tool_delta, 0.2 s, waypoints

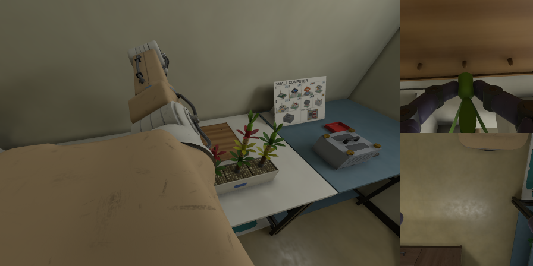R 381 308 -185, 0 100 0, -23 0 97, 126, tips 0 -74 146, 0 74 147. L -109 568 452, 13 87 -48, 97 0 25, 9, tips 0 13 145, 0 -13 146. Base. Head 77 40. Camera 615, 0 65 76, 100 0 0

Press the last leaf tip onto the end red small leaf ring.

R500500500500500500500t500500500i500500500 L488500481500499499491t500479489i500532482 B500500500 E500500
